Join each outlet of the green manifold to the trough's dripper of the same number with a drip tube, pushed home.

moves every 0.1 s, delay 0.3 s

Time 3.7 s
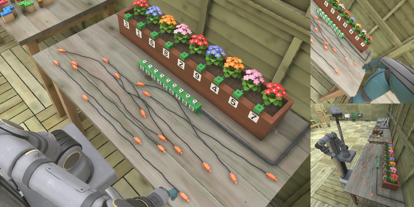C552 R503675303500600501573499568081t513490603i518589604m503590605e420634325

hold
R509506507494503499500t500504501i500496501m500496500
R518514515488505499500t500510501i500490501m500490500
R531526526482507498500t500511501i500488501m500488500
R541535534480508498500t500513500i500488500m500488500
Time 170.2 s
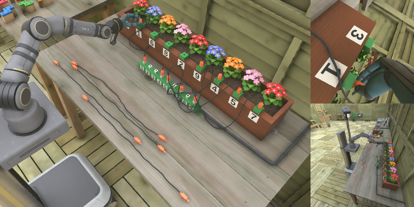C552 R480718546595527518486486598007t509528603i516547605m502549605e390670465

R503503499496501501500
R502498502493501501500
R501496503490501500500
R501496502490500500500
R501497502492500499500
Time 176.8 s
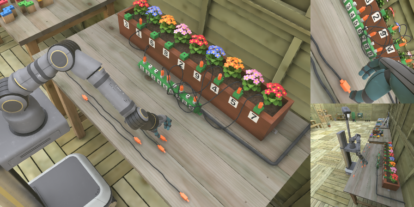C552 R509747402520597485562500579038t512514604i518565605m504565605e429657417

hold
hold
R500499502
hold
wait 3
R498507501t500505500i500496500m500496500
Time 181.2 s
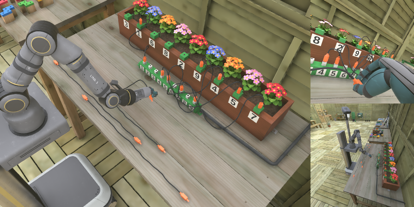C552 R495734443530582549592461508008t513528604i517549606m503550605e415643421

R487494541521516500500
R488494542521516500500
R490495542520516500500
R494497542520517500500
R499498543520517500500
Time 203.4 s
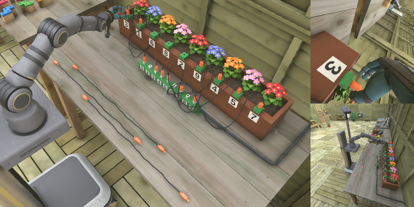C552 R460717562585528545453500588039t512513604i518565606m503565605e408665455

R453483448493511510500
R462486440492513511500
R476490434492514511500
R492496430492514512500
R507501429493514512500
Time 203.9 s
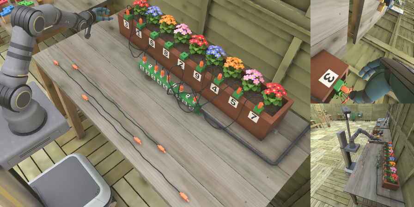C552 R442711549585536538459501591039t512513604i518565606m503565605e395646447

R519506430493515511500
R527508432493515511500
R532510434494516510500
R535511434494516510500
R536512435495516510500
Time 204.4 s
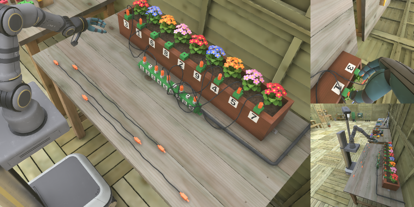C552 R440711519583553516477506597039t512513604i518565606m503565605e385633432

R536511435496516510500
R536511435497516509500
R536512435497517509500
R536512435498517509500
R536512435499517509500
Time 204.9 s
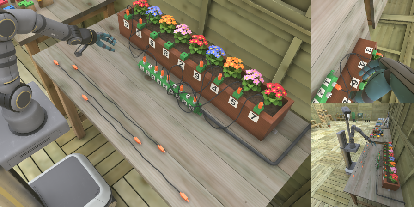C552 R452715495577563497495511599039t512513604i518565606m503565605e385630422

R536512435500517508500
R536512435500517508500
R536512435501517508500
R536512434502517508500
R537512433504517507500
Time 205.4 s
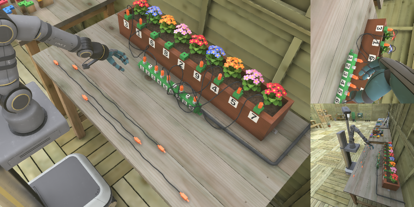C552 R468720467565573477518514597039t512513604i518565606m503565605e387629417

R537511432505517507500
R537510432506517507500
R537510432507517507500
R537510432508516506500
R536511432509516506500
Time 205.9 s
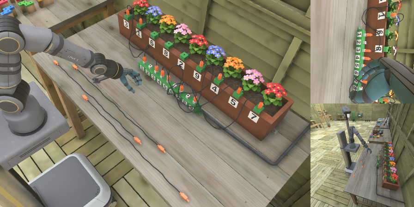C552 R482725441551580467538514591039t512513604i518565606m503565605e396631409

R536511432509515506500
R535514433510514507500
R534519434511514507500
R531527437511513507500
R527535443512513506500
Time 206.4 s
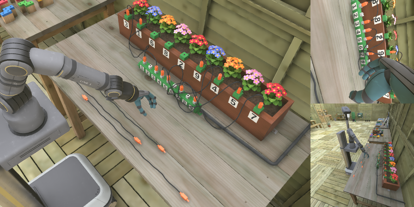C552 R496730415535588467556509582039t512513604i518565606m503565605e407636393

R521538454512511506500
R514535467512510506500
R508526481510508505500
R503515491
R501507497
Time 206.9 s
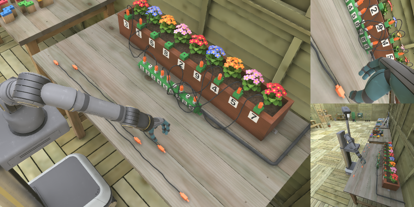C552 R507742392521595477569502572039t512513604i518565606m503565605e416651376

hold
hold
hold
hold
hold
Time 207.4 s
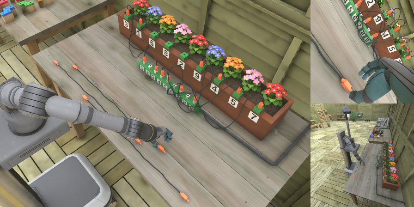C552 R508747389516597483573500569039t512513604i518565606m503565605e419657371

hold
R500500502
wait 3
R499507502t500503500i500496499m500497500
R497514503t500505500i500494499m500495500
R496520503t500505500i500495500
R497522503t500504500i500496500m500495500
R498520502t500504500i500496500m500495500
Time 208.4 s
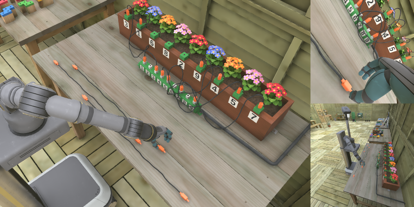C552 R508748389517597483573500569038t513514604i518565606m503564605e419658371

R499517502i500495500m500495500
R500511501t500503500i500496500m500495500
Rt500504500i500496500m500495500
Ri500496500m500495500
Rt500504500m500495500
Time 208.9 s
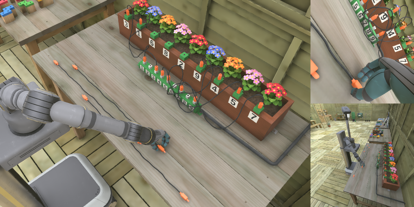C552 R507756390516597483573500569024t513520604i518557605m503557605e421662370

Rt500504500i500496500m500495500
Rt500504500i500495500m500495500
Rt500504500i500495500m500495500
Rt500499500i500494500m500500499
Ri500493499m500501499
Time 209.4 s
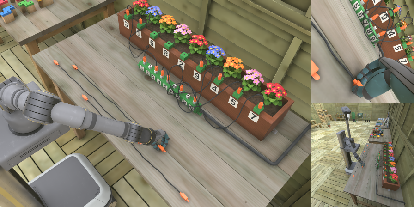C552 R507756391517597483573499569014t513525604i518554605m503549605e421662369

R499503498i500491499
R499498498500502502500i500491499
R499491499501505503500i500492499
R501481503504511504500t500505499i500496498m500499500
R502472507507517504500t501513497i500495497m500497499
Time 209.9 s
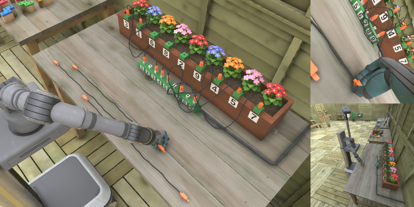C552 R507756391517597483573499569013t513524605i518550606m503549605e421662369

R503468513509521504500
R503469518509522504500t501510497
R504472523510523503500t501510498i499493498
R504475526510523502500t501511497i499492497m501496498
R504478529511523501500
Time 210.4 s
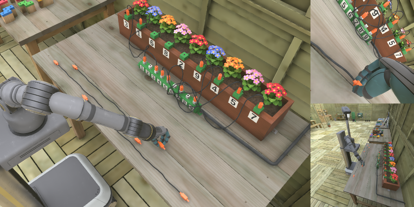C552 R507750392511598486581499559009t513525604i518547605m503548605e420656375

R504480530511523500500
R504483532512523498500t502511496
R504484533512523497500
R503486533512522496500
R503487533512521495500
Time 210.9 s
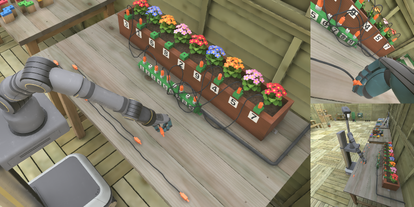C552 R508740401505600498595496530009t513526605i518547605m504548605e419647388

R503489533513521494500
R503489534513520492500
R503489534514519491500
R502489534514519491500
R502489533515518490500e497499510
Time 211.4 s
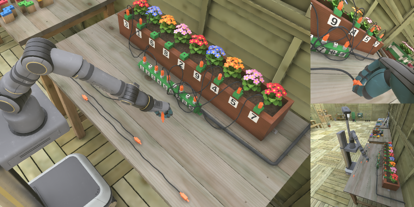C552 R510734416512598514599488496009t513526604i518547605m504548605e417642402

R502489534516517490500
R503490533517516489500
R503490534517515489500
R503491534518514488500
R503492535518513487500
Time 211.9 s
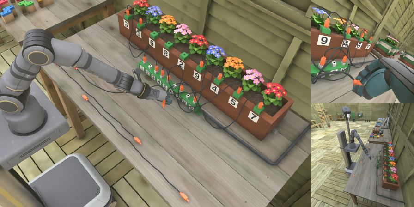C552 R511730429528592527593481470009t513526604i518547605m504548605e416641408

R504494534519511487500
R506495535520510487500
R508498534521509487500
R510501534521509488500
R512506533521507488500
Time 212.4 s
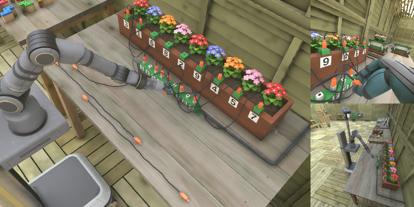C552 R513725444550576541580477445009t513526604i518547605m504548605e418643410

R514510531522506488500
R516516526522505488500
R516519521522505488500
R514519514522504489500t503512497
R511515508520503491500
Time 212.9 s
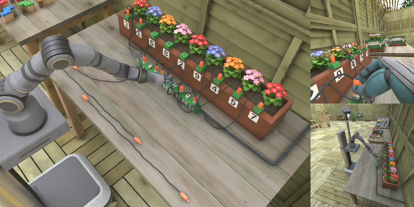C552 R517726458566553554570483431009t513526604i518547605m504548605e426652414

R506510504514501494500
Rt500511497i499492497
Ri499491497
hold
hold
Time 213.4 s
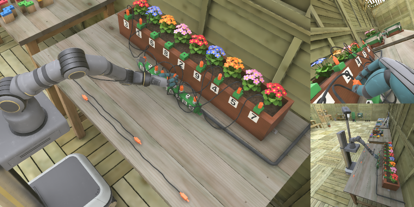C552 R523731464574527561565495424009t514526604i518547605m504548605e434666416

hold
hold
hold
R501499499
hold
hold
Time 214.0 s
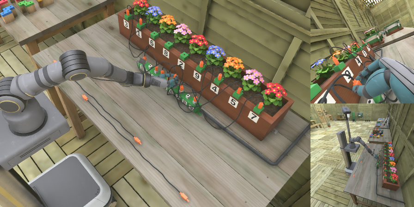C552 R523732465575524562565496424009t513526604i518547606m504548605e435667416

R500500499
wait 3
R500509500504501503500
R499517499508502505500
R499520499508501505500
R499517499
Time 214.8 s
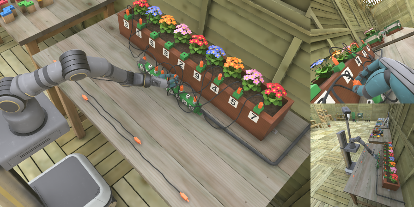C552 R523732464575525562565496424009t513526604i518547606m504548605e435667416

R500513499
R500512500
hold
R500505500
Rt501513496
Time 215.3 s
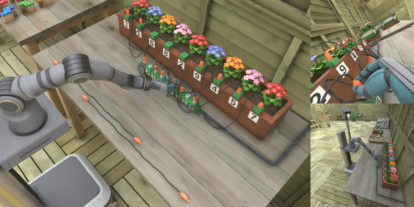C552 R523738464574523563564505423009t513526604i518547606m504548605e436670415

Rt501515496i499490496m500496499
Rt501516495i499489495m500495498
Rt501517494i499488495
R500502500499500500500t502520493i499486494m500493497
R500504501496500497500t503529487i498480490m500490495
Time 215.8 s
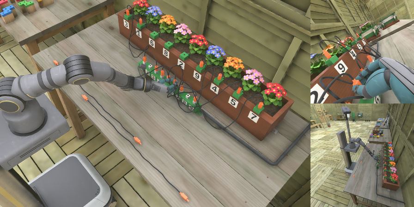C552 R523740464574523563564505423009t513526604i518547606m504548605e437672416

R500507501493500495500t503530486i497479490
R499510502493500495500m500490495
R499513503494500496500
R498515504496500498500
R498515504497500498500t502530486i498477489m500489495
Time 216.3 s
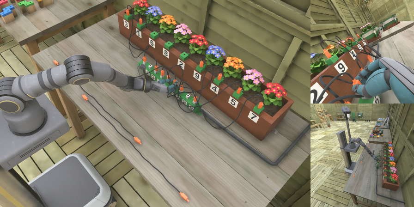C552 R523740464575523563564502423007t514527604i519546605m504547605e437673417

R498514505497500499500
R498514506
R497513507
hold
R499506503501499504500i498474487m502487494
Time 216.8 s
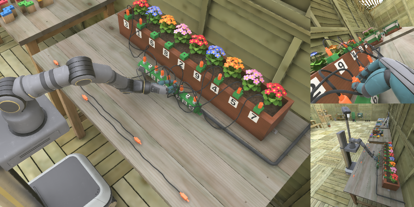C552 R523742464576522561563493423007t518529604i518548606m503548605e438677419

R502500500503499505500
R502497499506499507500
R502495498507500508500
R502496499506500506500
R501497499504500504500
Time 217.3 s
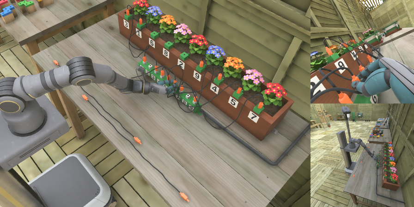C552 R522743464576522560563493423006t519530604i518549607m502549606e437677419

hold
hold
hold
Ri498475488
Rt499519492i499484493m502493496
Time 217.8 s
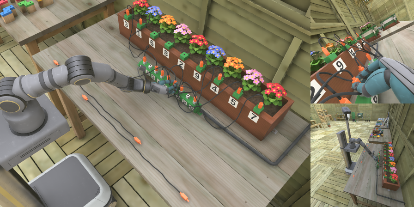C552 R523742464575524562564502423007t517529604i518548607m502549606e437674417

Rt497500499i500503499m501506499
Rt496486501i500512499m500511500
Rt496485500i499516499m500516500
Rt498485500i499517499m501513500
Rt499493500i500509500m501507500
Rt500498500i500503500
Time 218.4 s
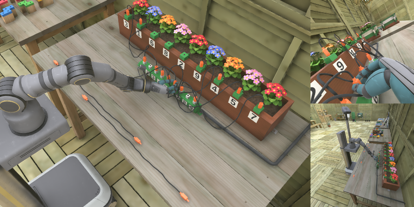C552 R523741464575523562564503423014t514526604i518551606m503553605e437673417

hold
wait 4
R500499499
R498499498
R493497494
R487495489
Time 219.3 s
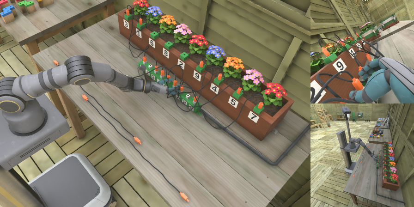C552 R523742464575524562564503423039t512513605i518565605m503565606e437673417

R477490481498498502500e493476483
R469484474495496504500
R464479470490492507500
R461477471487489510500
R456480481485487511500
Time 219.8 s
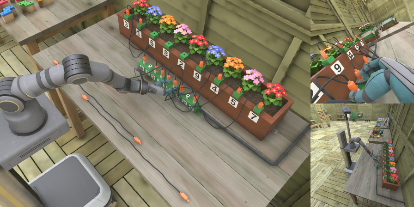C552 R518740460574525563564503423039t512513605i518565605m503565606e436670414

R452485493484486512500
R449490506484485513500
R449494514484485513500
R449497520484484513500
R450498523485483513500
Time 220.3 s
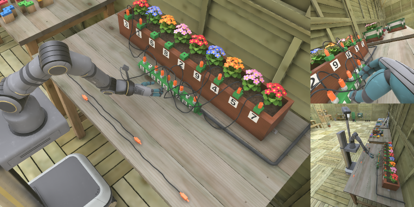C552 R503733452561543566574499433039t512513605i518565605m503565606e425650407

R451499526486482512500
R452500527487482512500
R453500527487481512500
R453501527488481512500
R453501527489480511500
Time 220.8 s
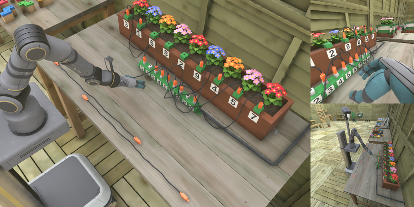C552 R482732459537566566587500450039t512513605i518565605m503565606e411638410

R453501528490480511500
R453501528490479510500
R453501528491478509500
R453501528492477508500
R453501527493477508500
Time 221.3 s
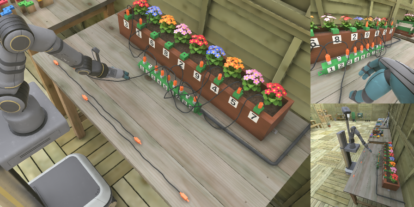C552 R460733470507581559597509476039t512513605i518565605m503565606e399632413

R452501528494477506500
R452501528495476505500
R452502528496475502500
R452502528496475501500
R452504527497475498500
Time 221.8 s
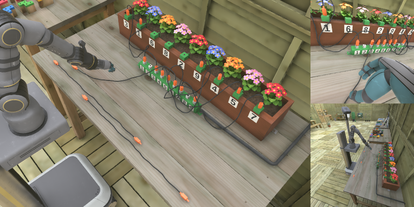C552 R440734481482586547598517506039t512513605i518565605m503565606e392630416

R451506528497476496500
R452511526498476494500
R453517526499477492500e517508514
R457524522499478490500e526512519
R463529519500479489500e530517525
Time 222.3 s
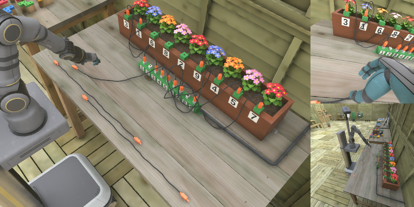C552 R420736491469589534591517537039t512513605i518565605m503565606e390630418

R472528513500480487500
R482523508500483487500
R490515504500488491500
hold
hold
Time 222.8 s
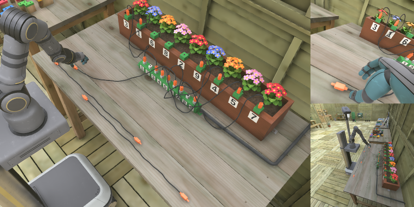C552 R405745498473593525579507561039t512513605i518565605m503565606e398635426

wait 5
R501500499
hold
hold
hold
R495505506500496500500t500506500i500495500m500494500
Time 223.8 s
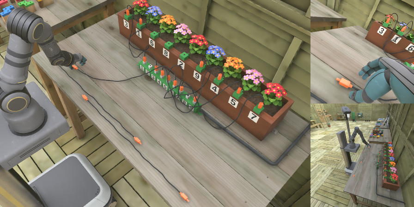C552 R403749499478595522573500569039t512513605i518565605m503565606e401638430

R489510512500492500500
R488514514500489500500i500495500m500494500
R490516512501489500500t500505500i500495500m500494500
R494516507501492500500t500504500i500495500m500494500
R498514503t500504500i500495500m500494500
R499510501500498500500t500505500i500495500m500494500
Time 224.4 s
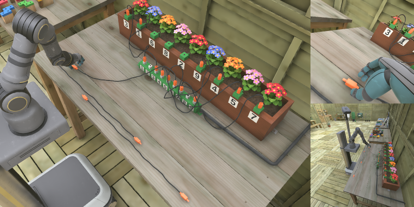C552 R400752502477595521568501573029t513518605i518561605m503560606e403640433

Ri500495500m500494500
Rt500505500i500495500m500495500
Rt500505500i500494500m500495500
Rt500505500i500494500m500495500
R499503498t500500499i500494500m500500501
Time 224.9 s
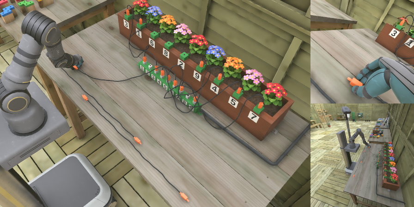C552 R399756504476595520563499578014t513525605i518553606m504551605e408644436

Rt500507498i500496499m500499500
Rt501513496i499493497m500497499
R499501498t502519494i499491495m500495498
R500491498499499499500
R503478498498498496500i499489496m500494498
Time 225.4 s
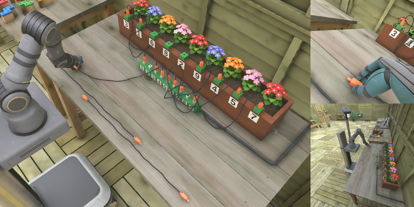C552 R399756504476595520563499578010t513526605i518548606m504549605e407644436

R514462497497495490500t502514495i499490496m500495498
R525450495495493484500t501512496i500492497
R538447493494492480500i500492497
R548449492494491478500
R556455491493491478500
